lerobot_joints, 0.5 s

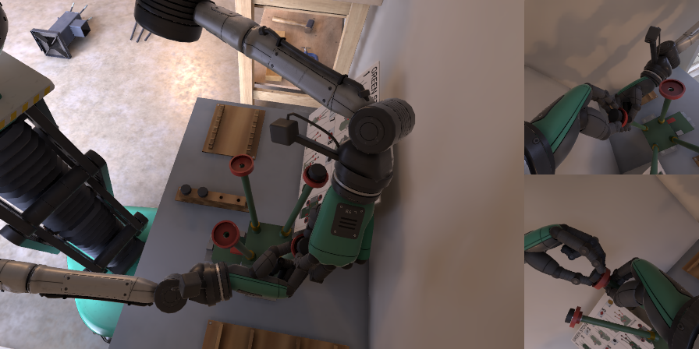R joints 34 -6 -35 47 123 -18 -10, 602 162 346, 12 99 5, 97 -11 -20, 0, tips 17 49 121, 24 54 126, 6 45 120, -10 43 56, -22 42 51. L joints 77 15 -59 31 87 -81 -53, 615 143 398, -18 7 -98, -39 91 14, 23, tips 16 -29 125, 26 -67 126, 6 -67 126, -10 -43 56, -22 -42 51. Torso joints 450. Base. Camera 633 -29 883, -26 42 -87, 84 55 2
{"right_j1.pos": 34.3, "right_j2.pos": -6.3, "right_j3.pos": -34.5, "right_j4.pos": 47.1, "right_j5.pos": 123.3, "right_j6.pos": -17.9, "right_j7.pos": -10.3, "right_grip.pos": 0, "right_thumb_x.pos": 17.3, "right_thumb_y.pos": 49.4, "right_thumb_z.pos": 121.1, "right_index_x.pos": 24.5, "right_index_y.pos": 54.4, "right_index_z.pos": 125.8, "right_middle_x.pos": 5.9, "right_middle_y.pos": 44.9, "right_middle_z.pos": 120.0, "right_ring_x.pos": -10.0, "right_ring_y.pos": 43.0, "right_ring_z.pos": 55.9, "right_little_x.pos": -21.9, "right_little_y.pos": 41.9, "right_little_z.pos": 50.6, "left_j1.pos": 76.7, "left_j2.pos": 14.6, "left_j3.pos": -58.6, "left_j4.pos": 30.8, "left_j5.pos": 87.1, "left_j6.pos": -81.2, "left_j7.pos": -53.0, "left_grip.pos": 24, "left_thumb_x.pos": 16.5, "left_thumb_y.pos": -28.9, "left_thumb_z.pos": 124.8, "left_index_x.pos": 25.7, "left_index_y.pos": -66.5, "left_index_z.pos": 126.1, "left_middle_x.pos": 6.4, "left_middle_y.pos": -66.5, "left_middle_z.pos": 125.7, "left_ring_x.pos": -9.8, "left_ring_y.pos": -42.9, "left_ring_z.pos": 55.7, "left_little_x.pos": -21.8, "left_little_y.pos": -41.7, "left_little_z.pos": 51.0, "t1.pos": 450.3, "forward.pos": 0.0, "left.pos": 0.0, "turn_left.pos": 0.0}

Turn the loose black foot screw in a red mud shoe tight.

{"right_j1.pos": 33.4, "right_j2.pos": -4.3, "right_j3.pos": -34.8, "right_j4.pos": 49.3, "right_j5.pos": 123.3, "right_j6.pos": -17.6, "right_j7.pos": -9.0, "right_grip.pos": 0, "right_thumb_x.pos": 21.2, "right_thumb_y.pos": 81.0, "right_thumb_z.pos": 100.5, "right_index_x.pos": 19.0, "right_index_y.pos": 32.0, "right_index_z.pos": 114.6, "right_middle_x.pos": 4.6, "right_middle_y.pos": 36.1, "right_middle_z.pos": 114.5, "right_ring_x.pos": -10.2, "right_ring_y.pos": 43.2, "right_ring_z.pos": 55.8, "right_little_x.pos": -21.5, "right_little_y.pos": 41.9, "right_little_z.pos": 50.6, "left_j1.pos": 73.2, "left_j2.pos": 27.5, "left_j3.pos": -67.1, "left_j4.pos": 63.7, "left_j5.pos": 68.2, "left_j6.pos": -70.9, "left_j7.pos": 5.5, "left_grip.pos": 34, "left_thumb_x.pos": 16.0, "left_thumb_y.pos": -23.2, "left_thumb_z.pos": 124.2, "left_index_x.pos": 25.0, "left_index_y.pos": -70.9, "left_index_z.pos": 125.1, "left_middle_x.pos": 6.4, "left_middle_y.pos": -71.6, "left_middle_z.pos": 125.0, "left_ring_x.pos": -9.8, "left_ring_y.pos": -41.4, "left_ring_z.pos": 59.7, "left_little_x.pos": -21.4, "left_little_y.pos": -40.2, "left_little_z.pos": 54.0, "t1.pos": 450.5, "forward.pos": 0.0, "left.pos": 0.1, "turn_left.pos": 0.0}
